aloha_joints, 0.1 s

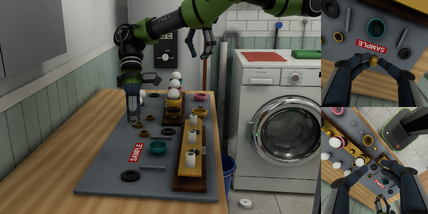R joints -23 -17 123 -35 -85 -122, 382 -162 274, 0 0 -100, -79 62 0, 28, tips 0 -23 145, 12 22 147, -12 22 146. L joints -20 31 38 -33 -92 -53, 567 108 126, 0 0 -100, -20 98 0, 15, tips 0 17 145, 12 -16 146, -12 -16 146. Torso joints 829. Base. Camera 373 971 470, 12 -94 -33, -99 -13 -1
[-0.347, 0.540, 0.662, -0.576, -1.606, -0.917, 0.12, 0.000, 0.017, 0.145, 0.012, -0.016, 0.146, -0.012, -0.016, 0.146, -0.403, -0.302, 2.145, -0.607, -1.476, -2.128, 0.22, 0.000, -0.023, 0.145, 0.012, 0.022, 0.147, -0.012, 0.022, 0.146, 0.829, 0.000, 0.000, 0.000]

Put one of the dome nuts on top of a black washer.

[-0.348, 0.562, 0.603, -0.575, -1.575, -0.896, 0.01, 0.000, 0.007, 0.141, 0.012, -0.007, 0.143, -0.012, -0.009, 0.144, -0.403, -0.304, 2.128, -0.607, -1.460, -2.118, 0.23, 0.000, -0.024, 0.145, 0.012, 0.022, 0.147, -0.012, 0.022, 0.147, 0.841, 0.000, 0.000, 0.000]
